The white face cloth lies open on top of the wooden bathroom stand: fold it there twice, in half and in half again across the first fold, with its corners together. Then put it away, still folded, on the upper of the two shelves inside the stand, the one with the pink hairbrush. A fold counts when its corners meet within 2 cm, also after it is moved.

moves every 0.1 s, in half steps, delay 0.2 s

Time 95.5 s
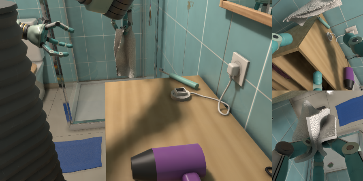C531 R484567485500600500424500564006t500491647i508507646m488509646e483524416 L430570465594533507533405502090t500553647i546474647m455473647e307570472

R511510419500512500500
R511504415500514500500e537516429
R510504413500514500500
R511504415500518500500
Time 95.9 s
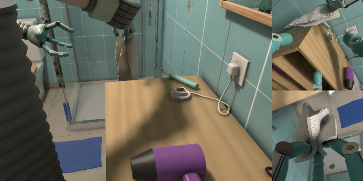C531 R486571474500600500427500568006t500491647i508507646m488509646e488528405 L430570465594533507533405502090t500553647i546474647m455473647e307570472

R509502415498520501500
R509502415498522501500
R506502414498524501500
R506504414500524500500
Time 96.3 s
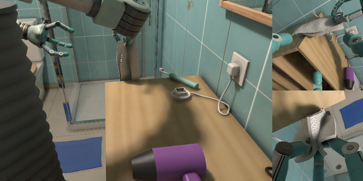C531 R488572461500600500434500575006t500491647i508507646m489509646e494529392 L430570465594533507533405502090t500553647i546474647m455473647e307570472

R505504417500524500500
R507502425500522500500
R505500437500518500500
R501500458498512501500
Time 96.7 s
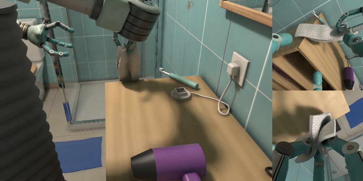C531 R489573447501600500446500584006t500491647i509506646m489510646e498528380 L430570465594533507533405502090t500553647i546474647m455473647e307570472

hold
R499498492498504501500
hold
hold
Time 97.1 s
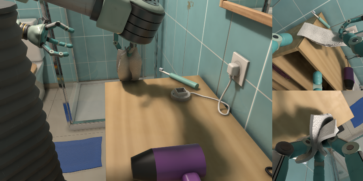C531 R490573443500600500449500586006t500491647i509506646m489510646e499527375 L430570465594533507533406502090t500553647i546474647m455473647e307570472

hold
R499500483503504501500e497512484
R501504467504510500500
R502510445507516501500
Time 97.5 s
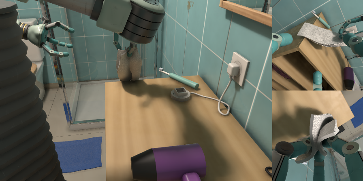C531 R490573443500600500450500586006t500491647i509506646m489510646e499527375 L430570465594533507533406502090t500553647i546474647m455473647e307570472

R502516429507520501500
R503518420508524503500
R503520416508524503500
R504520413508524503500
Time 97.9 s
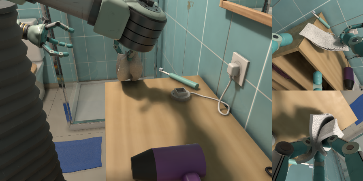C531 R490575434499600503458497591007t500491647i509506647m489510646e499529363 L430570465594533507533405502090t500553647i546474647m455473647e307570472

R506520413507524501500
R506522413505524502500e484498398
R506522413505522502500e483490401
R506522413505522502500
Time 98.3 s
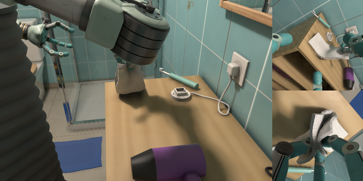C531 R492579421499600508470492595007t500491647i509506647m490510646e498529347 L430570465594533507533406502090t500553647i546474647m455473647e307570472

R506522413504520500500
R507520416503516501500
R508520418
R507518421500508500500
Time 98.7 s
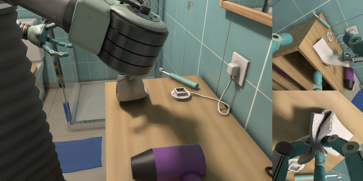C531 R493583407499599510481490598007t500492647i509506647m490511646e495525331 L430570465594533507533406502090t500553647i546474647m455473647e307570472

R508516422500506500500
R506512432
R504508444500504500500
R501506462
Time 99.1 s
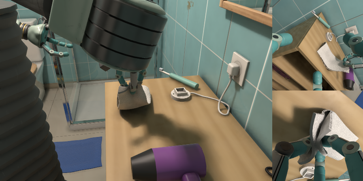C531 R494586396499599510484490598007t500492647i509506647m490511646e493517320 L430570465594533507533406502090t500553647i546474647m455473647e307570472

hold
hold
hold
hold
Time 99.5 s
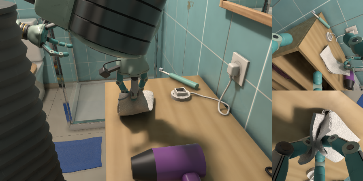C531 R495587391499599510485490598007t500492647i509506647m490511646e492512317 L430570465594533507533406502090t500553647i546474647m455473647e307570472

R497496499
R498494501
R496478511
R493460525501502502500
R490436543500502504500
R488418558498504505500
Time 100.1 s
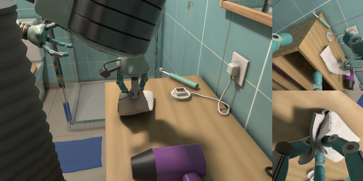C531 R495586392499599510486490598007t500492647i509506647m490511646e493512317 L430570465594533507533406502090t500553647i546474647m455473647e307570472

R487406566498504505500
R485400570498504505500
R481402572497506508500
R475406572497510508500
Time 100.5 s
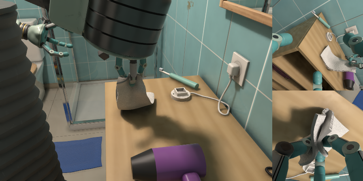C531 R493574400496599510488490599007t500491647i510506647m490511646e496515326 L430570465594533507533406502090t500553647i546474647m455473647e307570472

R465414576496516511500
R456420576494522511500
R444430572492526512500
R431442563491528515500
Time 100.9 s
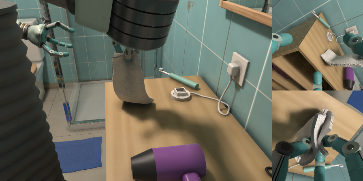C531 R490561411492599508494491599007t500491647i510506647m491511646e501515340 L430570465594533507533406502090t500553647i546474647m455473647e307570472

R420460548491528515500
R411476530492526517500e508494564
R407488516492522517500e503502553
R405496506489520516500e501510548
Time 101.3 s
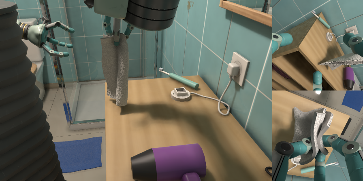C531 R480552421486599505508496600007t500491647i510506647m491511646e505512353 L430570465594533507533406502090t500553647i546474647m455473647e307570472

R403502503487518516500
R404504500487518514500
R413504501488516512500
R428502501489514509500
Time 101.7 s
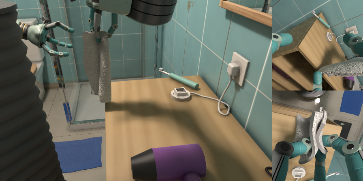C531 R465552422478598501519503598007t500491647i510505647m491511645e505513360 L430570465594533507533406502090t500553647i546474647m455473647e307569472

R452500499492510506500
hold
hold
hold
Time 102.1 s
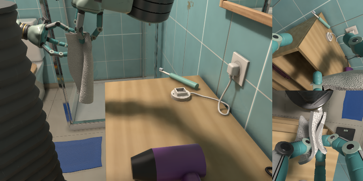C531 R455553423473596498525509596007t500491647i510505647m491511645e505513366 L430570465594533507533406502090t500553647i546474647m455473647e307569472

hold
R497498499
hold
hold
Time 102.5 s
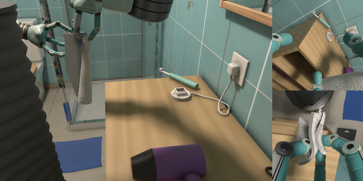C531 R454553422473596497526510596007t500491647i510505647m492511645e505513366 L430570465594533507533406502090t500553647i546474647m455473647e307569472

L497498499
hold
hold
hold
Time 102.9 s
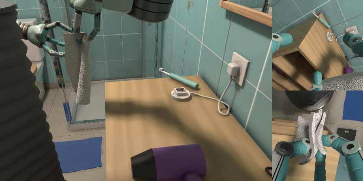C531 R454553422473596497526510596007t500491647i510505647m492511645e505513366 L430570465594533507533406502090t500553647i546474647m455473647e307569472

hold
hold
hold
hold
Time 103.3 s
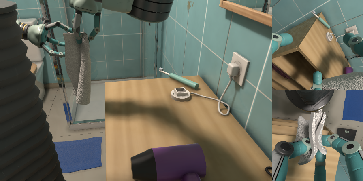C531 R454553422473596497526510596007t500491647i510505647m492511645e505513366 L430571465594533507533406502090t500553647i546474647m455473647e307569472

hold
hold
hold
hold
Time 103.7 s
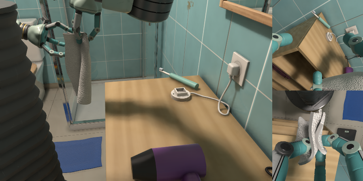C531 R454553422473596497526510596007t500491647i510505647m492511645e505513366 L430571465594533507533406502090t500553647i546474647m455473647e307569472

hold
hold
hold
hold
